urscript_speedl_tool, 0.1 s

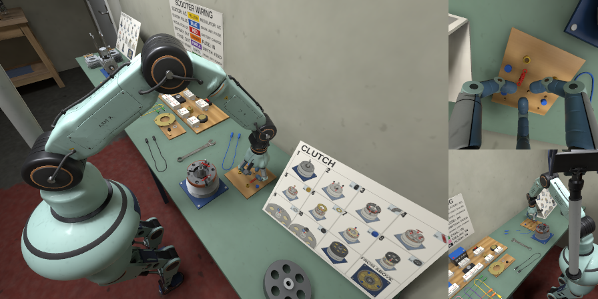R 113 691 508, -1 100 0, -49 0 87, 24, tips 0 -20 132, 18 10 132, -17 10 132. Base. Camera 736, -1 73 68, 100 2 0

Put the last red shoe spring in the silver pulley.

speedl(in_tool([-0.005, -0.006, 0.035, 0.00, -0.04, -0.32]), a=5)
rq_move(212)
set_thumb([0.000, 0.000, 0.000])
set_index([0.000, 0.000, 0.000])
set_middle([0.000, 0.000, 0.000])
set_base([0.000, 0.000, 0.00])
